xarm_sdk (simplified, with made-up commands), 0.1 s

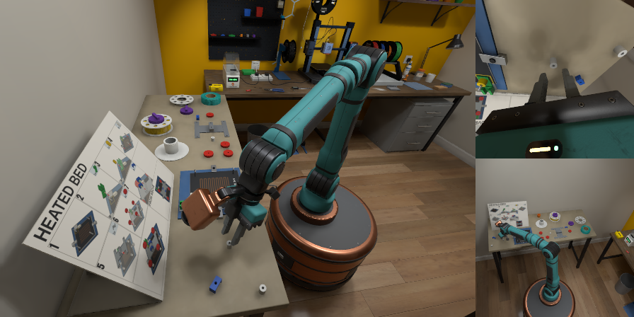R 461 572 53, 24 27 -93, -74 67 0, 30. Camera 424 906 563, 8 -79 -61, -99 -14 6
arm.set_servo_cartesian([461.1, 572.3, 53.3, 179.8, 21.1, -132.3])
arm.set_gripper_position(231)

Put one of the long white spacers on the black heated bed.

arm.set_servo_cartesian([459.9, 573.3, 24.6, 179.9, 21.2, -132.3])
